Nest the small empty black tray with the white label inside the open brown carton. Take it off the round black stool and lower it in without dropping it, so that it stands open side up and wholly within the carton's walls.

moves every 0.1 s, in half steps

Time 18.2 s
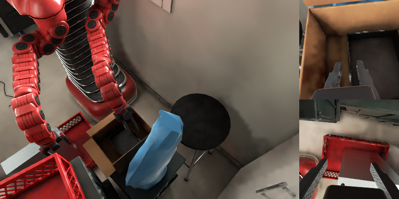C561 R394755324499600501429501430080e374687369 L480752346540579454424500435027e439709424

L484380523502500501540
L479378530502500501540
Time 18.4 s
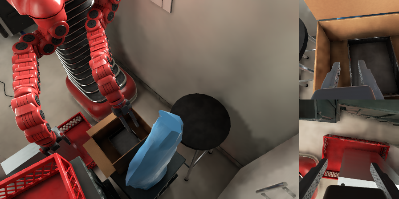C561 R394755324499600501429501430080e374687369 L478741347540579453424500435040e439704424

L474382534502498501540e469422500
L472390535e451410509
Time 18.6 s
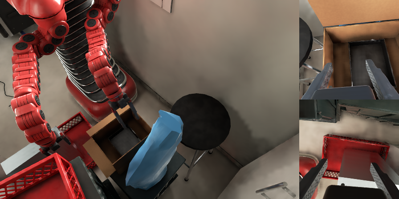C561 R394755324499600502429501430080e374687369 L476731350540579454424500435069e437698425

L472410533e446412514
L479438530e457436510
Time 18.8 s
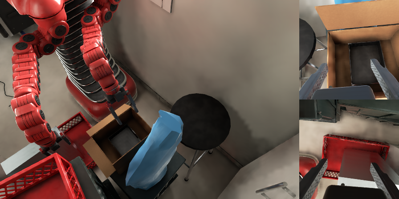C561 R394755324499600501429501430080e374687369 L474722353539579454424499434080e432690426

hold
L496486507
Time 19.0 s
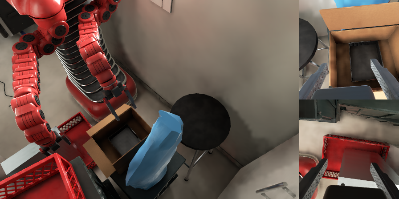C561 R394755324499600501429501429080e374687369 L472718354540579454425499434080e430686427

hold
hold
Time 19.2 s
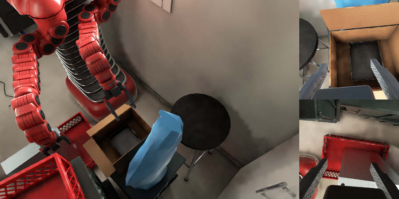C561 R394755324499600501429501429080e374687369 L472718354540580454425500434080e430686427

L500498504
hold
hold
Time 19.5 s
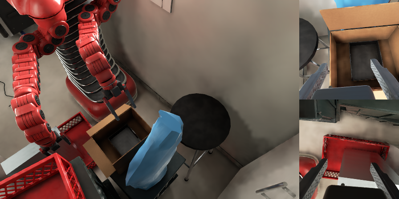C561 R394755324499600501429501430080e374687369 L472718354540580454425500434080e430686427

hold
L500498504
hold
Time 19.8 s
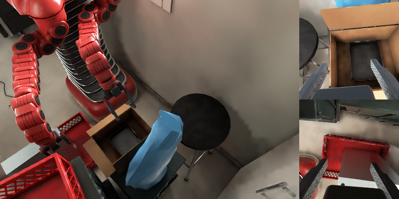C561 R394755324499600501429501430080e374687369 L472718355540580455425500434080e430686427

hold
hold
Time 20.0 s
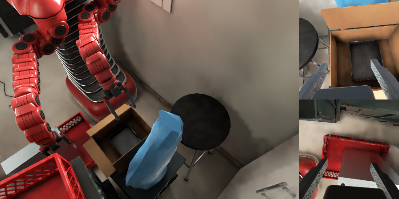C561 R394755324499600501429501430080e374687369 L472718355540580455425500434080e430686427

L499498502
hold
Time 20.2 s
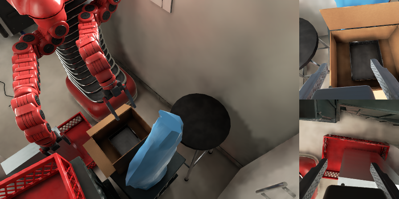C561 R394755324499600501429501430080e374687369 L472718355540580455425500434080e430686427

hold
hold
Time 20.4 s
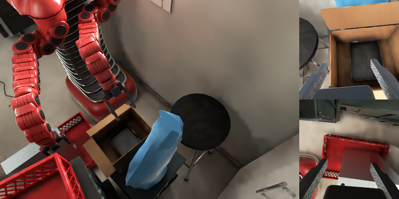C561 R394755324499600501429501430080e374687369 L472718355540580455425500434080e430686427

hold
hold
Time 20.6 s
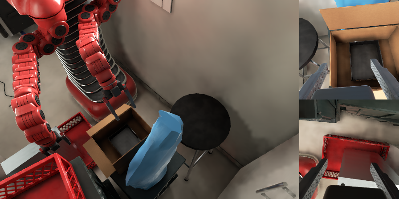C561 R394755324499600501429501430080e374687369 L472718355540580455425500434080e430686427

done
